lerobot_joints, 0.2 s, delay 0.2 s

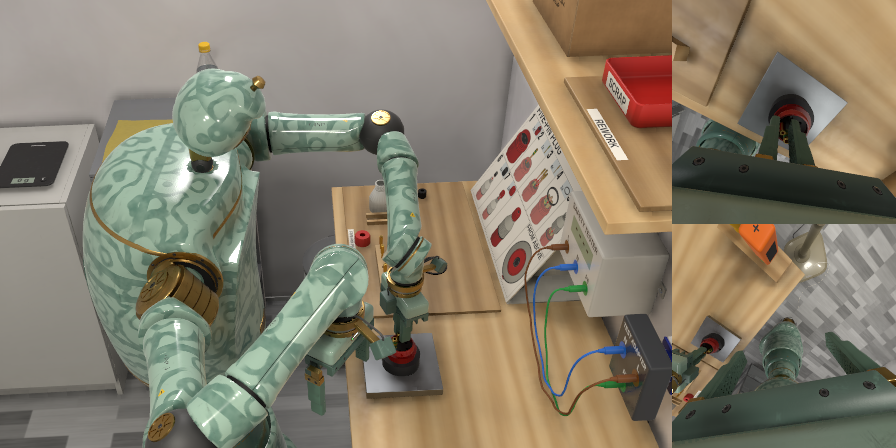R joints 135 77 -97 128 -117 138 -148, 334 -334 312, 0 0 -100, -50 -87 0, 110. L joints 103 6 -107 93 119 -87 137, 435 -26 90, -1 0 -100, 44 -90 0, 14. Torso joints 304. Base. Camera 386 -1090 1216, -6 78 -63, 100 6 -2
{"right_j1.pos": 135.5, "right_j2.pos": 76.8, "right_j3.pos": -96.5, "right_j4.pos": 127.7, "right_j5.pos": -116.7, "right_j6.pos": 137.6, "right_j7.pos": -147.6, "right_grip.pos": 100, "left_j1.pos": 102.8, "left_j2.pos": 6.3, "left_j3.pos": -106.8, "left_j4.pos": 93.1, "left_j5.pos": 119.4, "left_j6.pos": -87.3, "left_j7.pos": 137.4, "left_grip.pos": 13, "t1.pos": 304.3, "forward.pos": 0.0, "left.pos": 0.0, "turn_left.pos": 0.0}

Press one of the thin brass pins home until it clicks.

{"right_j1.pos": 135.5, "right_j2.pos": 76.8, "right_j3.pos": -96.5, "right_j4.pos": 127.7, "right_j5.pos": -116.7, "right_j6.pos": 137.5, "right_j7.pos": -147.6, "right_grip.pos": 100, "left_j1.pos": 105.2, "left_j2.pos": 7.5, "left_j3.pos": -106.1, "left_j4.pos": 95.4, "left_j5.pos": 121.5, "left_j6.pos": -88.3, "left_j7.pos": 138.3, "left_grip.pos": 13, "t1.pos": 304.3, "forward.pos": 0.2, "left.pos": 0.1, "turn_left.pos": 0.0}
